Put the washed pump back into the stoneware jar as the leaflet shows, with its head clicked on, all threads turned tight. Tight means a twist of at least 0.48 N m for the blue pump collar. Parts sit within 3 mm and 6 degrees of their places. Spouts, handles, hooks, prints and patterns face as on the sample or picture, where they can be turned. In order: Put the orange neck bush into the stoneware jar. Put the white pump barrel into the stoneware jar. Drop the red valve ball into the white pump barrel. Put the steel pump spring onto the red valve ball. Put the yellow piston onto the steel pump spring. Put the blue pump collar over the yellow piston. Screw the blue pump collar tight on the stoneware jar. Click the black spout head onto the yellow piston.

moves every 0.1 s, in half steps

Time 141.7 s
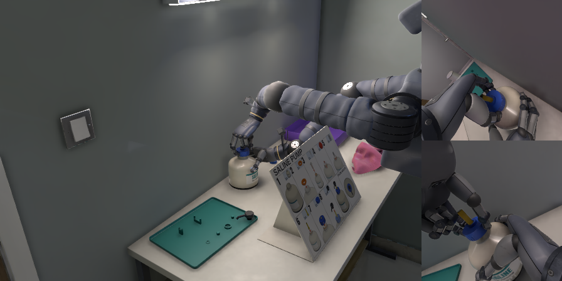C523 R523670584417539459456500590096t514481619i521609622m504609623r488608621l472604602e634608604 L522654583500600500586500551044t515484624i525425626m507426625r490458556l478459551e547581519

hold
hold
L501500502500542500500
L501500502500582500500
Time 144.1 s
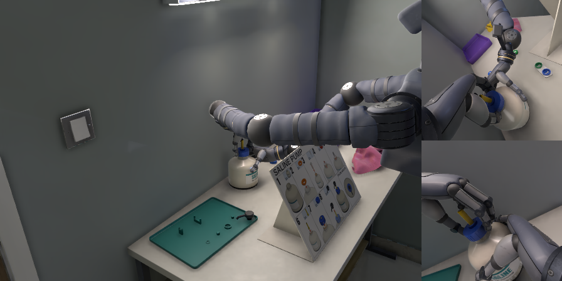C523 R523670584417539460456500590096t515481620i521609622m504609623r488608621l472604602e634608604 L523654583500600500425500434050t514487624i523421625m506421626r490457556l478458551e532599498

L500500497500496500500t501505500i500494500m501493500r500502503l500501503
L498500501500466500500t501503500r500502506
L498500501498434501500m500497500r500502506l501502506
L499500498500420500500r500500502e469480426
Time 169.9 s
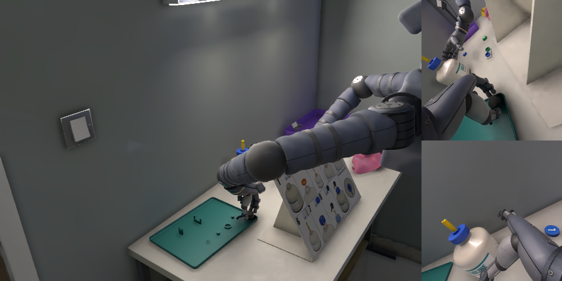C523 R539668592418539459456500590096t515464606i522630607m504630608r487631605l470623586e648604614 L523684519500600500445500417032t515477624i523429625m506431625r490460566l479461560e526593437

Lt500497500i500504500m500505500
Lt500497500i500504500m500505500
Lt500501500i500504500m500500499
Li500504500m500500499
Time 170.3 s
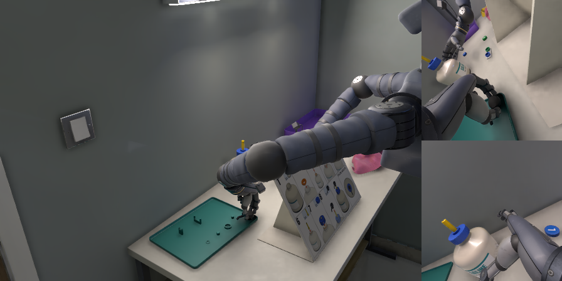C523 R539668592418539459456500590096t515464606i522630607m504630608r487631605l470623586e648604614 L523684519500600500445500417029t515477624i523434625m506434625r490460566l479461560e526593437

Li500504500
Lt500499500i500499500
Lt501486498i499504499m500505499r500500498l500500498
Lt502477494i499508497m499509497r500500497
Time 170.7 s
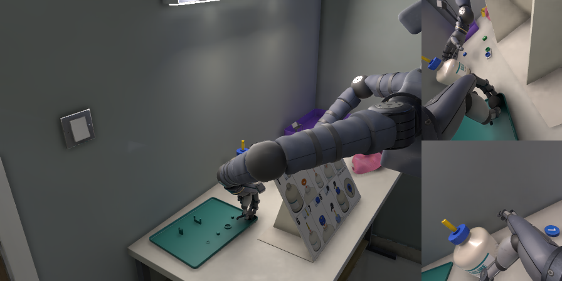C523 R539668592418539459456500590096t515464606i522630607m504630608r487631605l470623586e648604614 L523684519500600500445500417026t516475624i523435625m506434625r490460565l479461559e526593437

Lt501482495r500500497l501500497
Lt501480494i499511497m499510496r500500497
Lt501478493i498513496m500512495r500500497l501499497
Lt501477493r500500497
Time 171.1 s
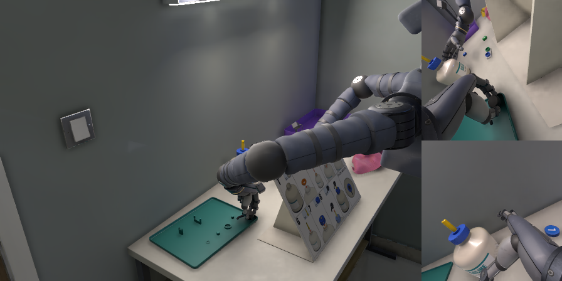C523 R539668592418539459456500590096t515464606i522630607m504630608r487631605l470623586e648604614 L523684519500600500445500417024t516474624i523436625m506435625r490460561l479460556e526593437

Lt502475492i498514496m500513495r500500497l500500498
Lt502474491r500500497l500500498
Lt502472491m500514495l500500498
L500494500500492500500t502472490i498515495r500499498l500499498e498490501
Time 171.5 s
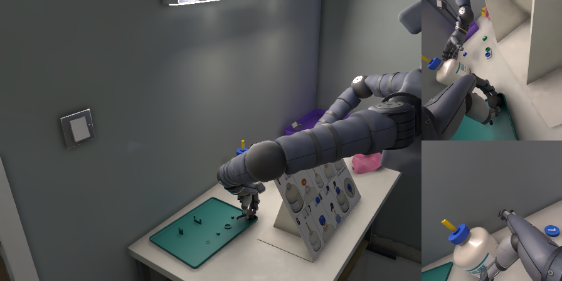C523 R539668592418539459456500590096t515464606i522630607m504630608r487631605l470623586e648604614 L523684519500600500445500416024t515474624i524436625m507435625r491460558l479460553e526593437

L498488501500484500500t502471490m499514494l500499498
L492480509500476500500m499515494r499499499
L485474517500468500500t503470489r499499499l500499499
L474466525500462500500t503469488i498516494m499515493l500499499
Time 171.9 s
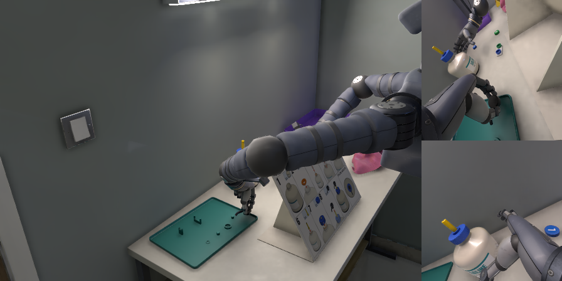C523 R539668592418539459456500590096t515464606i522630607m504630608r487631605l470623586e648604614 L520679521500600500464500407024t515474624i524436625m506435625r490459557l478459551e526589436

L467462533500462500500t503468488r500499499
L462458542500464500500
L458458544500464500500t503467487i497517494m500516493r500498499
L465464539500464500500e495478519
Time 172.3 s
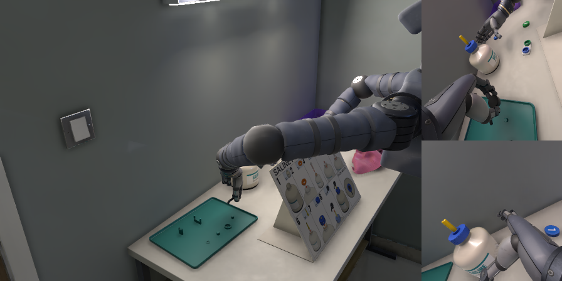C523 R539668592418539459456500590096t515464606i522630607m504630608r487631605l470623586e648604614 L512670530500600500491500400023t515474624i524437625m506435625r490457556l478458551e525583439

L474470535500462500500t503466486e497486512
L481472532500462500500i497517493m500517492e497492512
L485470534500462500500e496488518
L489466536500462500500
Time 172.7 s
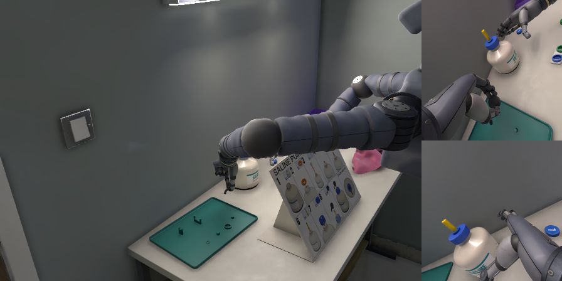C523 R539668592418539459456500590096t515464606i522630607m504630608r487631605l470623586e648604614 L508664537500600500519500402023t515474624i525437625m507435625r490457556l478458551e524581443

L493466538500462500500
L496466538501460502500
L500464540500460500500
L504462542500462500500
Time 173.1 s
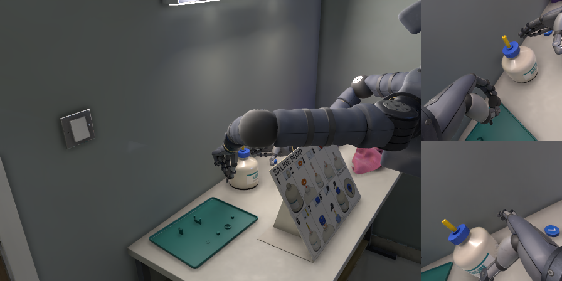C523 R539668592418539459456500590096t515464606i522630607m504630608r487631605l470623586e648604614 L507656546500600500547500412023t515474624i525437625m507435625r490457556l478458551e523577449

L507460545500462500500
L512460546500462500500
L516458548500462500500t504465486
L522458549500462500500e503474563
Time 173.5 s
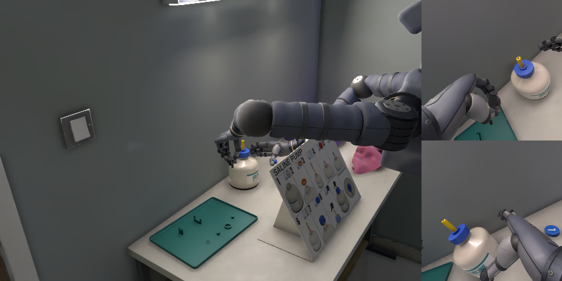C523 R539668592418539459456500590096t515464606i522630607m504630608r487631605l470623586e648604614 L510647556500600500570500429023t515474624i525437625m507435625r490457556l478458551e523575459

L524458547500462500500
L522458546500462500500
L524460545500462500500
L524460545500462500500
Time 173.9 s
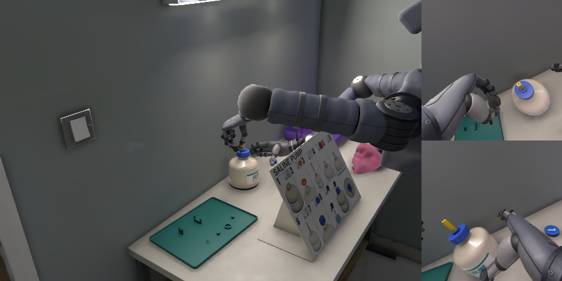C523 R539668592418539459456500590096t515464606i522630607m504630608r487631605l470623586e648604614 L515638566500600500588500452023t515474624i525437625m507435625r490457556l478458551e525570474

L524460547500464500500
L525462549500464500500
L526466548497462500500e532478579
L523474540498462501500e534482575
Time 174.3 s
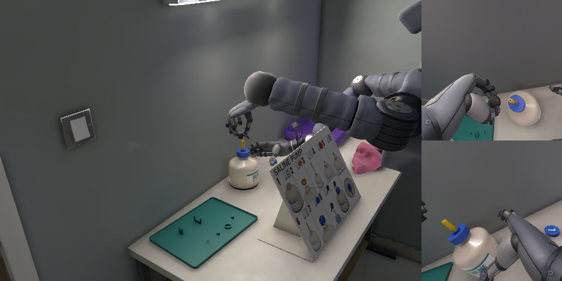C523 R539668592418539459456500590096t515464606i522630607m504630608r487631605l470623586e648604614 L520630577500600500598500478023t515474624i525437625m507435625r490457556l478458551e530566491

L517486532500464500500t505465486e530496563
L511498522500464500500e526504551
L507508512500468500500
L504512505500476500500
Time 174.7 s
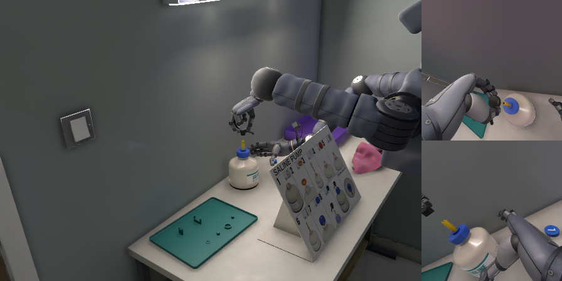C523 R539668592418539459456500590096t515464606i522630607m504630608r487631605l470623586e648604614 L523630581500600500600500504023t516474624i525437625m507436625r490457556l478458551e536566502

L501512502500484500500
hold
L500502500
hold
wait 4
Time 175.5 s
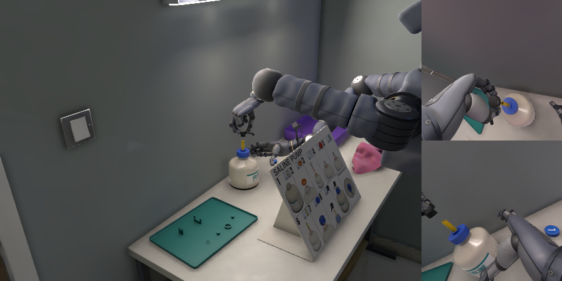C523 R539668592418539459456500590096t515464606i522630607m504630608r487631605l470623586e648604614 L523631581500600500600500509023t516474624i525437625m507436625r490457556l478458551e537567505

L498506501499502498500
L498514504500504497500
L499520506500506497500
L498520504500506497500
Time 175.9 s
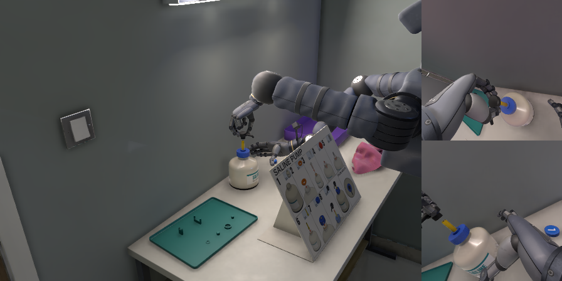C523 R539668592418539459456500590096t515464606i522630607m504630608r487631605l470623586e648604614 L522635582502600499600498505023t516474624i525437625m507436625r490457556l478458551e537569505

L497518502500504497500
L500516500
L502514499
L500510500
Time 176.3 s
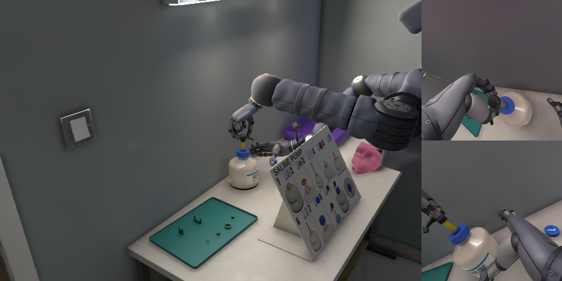C523 R539668592418539459456500590096t515464606i522630607m504630608r487631605l470623586e648604614 L522637582503600500600497504023t516474624i525437625m507436624r490457556l478458551e536571505

L500508500
hold
hold
L501510502
